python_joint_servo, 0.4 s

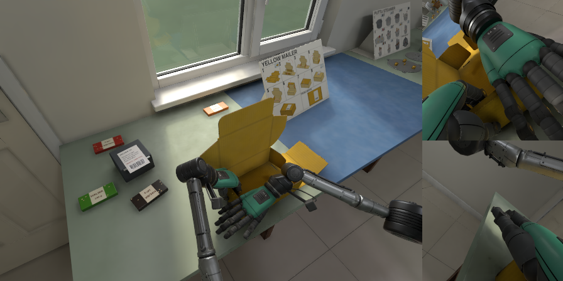R joints 46 12 -41 87 77 -68 -55, 481 103 6, -2 36 -93, -4 93 36, 30, tips 56 104 75, 27 143 97, 4 154 102, -18 145 98, -40 122 85. L joints 58 16 -22 73 64 -98 -65, 581 110 34, 0 0 -100, 2 100 0, 6, tips 15 -48 124, 21 -69 125, 4 -69 124, -12 -67 121, -27 -68 109. Torso joints 168. Base. Camera 265 330 679, 63 -33 -70, -48 -88 -2
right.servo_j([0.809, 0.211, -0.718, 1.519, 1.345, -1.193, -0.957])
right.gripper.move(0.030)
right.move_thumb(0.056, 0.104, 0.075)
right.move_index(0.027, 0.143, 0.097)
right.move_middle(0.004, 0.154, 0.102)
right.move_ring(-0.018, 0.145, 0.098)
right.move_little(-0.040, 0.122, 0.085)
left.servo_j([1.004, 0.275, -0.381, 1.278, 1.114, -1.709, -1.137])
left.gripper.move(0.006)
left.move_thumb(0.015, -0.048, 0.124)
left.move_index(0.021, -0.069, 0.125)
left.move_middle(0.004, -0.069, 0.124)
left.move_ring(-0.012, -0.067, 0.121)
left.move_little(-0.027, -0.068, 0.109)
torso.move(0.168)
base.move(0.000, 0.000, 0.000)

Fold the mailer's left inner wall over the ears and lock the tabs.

right.servo_j([0.797, 0.198, -0.727, 1.461, 1.351, -1.191, -0.978])
right.move_thumb(0.055, 0.103, 0.075)
right.move_index(0.026, 0.143, 0.097)
right.move_little(-0.040, 0.122, 0.086)
left.servo_j([1.011, 0.274, -0.380, 1.269, 1.117, -1.711, -1.141])
left.gripper.move(0.000)
left.move_thumb(0.016, -0.053, 0.122)
left.move_index(0.021, -0.067, 0.125)
left.move_middle(0.003, -0.069, 0.124)
left.move_ring(-0.012, -0.066, 0.121)
torso.move(0.167)
